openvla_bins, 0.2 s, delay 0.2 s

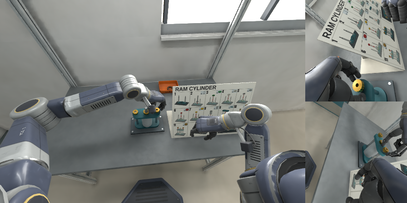R 215 162 538, 0 64 76, -97 -19 17, 27, tips 15 18 124, 15 76 125, 6 44 74, -10 40 66, -22 39 60. L 21 43 608, 0 64 77, -83 42 -36, 34, tips 15 -22 124, 24 -71 126, 6 -71 125, -10 -40 66, -21 -39 60. Base. Head -5 50. Camera 649, 0 -64 -77

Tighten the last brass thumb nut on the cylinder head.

128 128 128 128 128 128 71 128 128 128 128 128 128 128 128 128 128 128 128 128 128 128 128 128 128 128 77 66 87 128 127 128 128 129 128 128 129 128 128 128 128 128 128 128 128 128 128 128 128
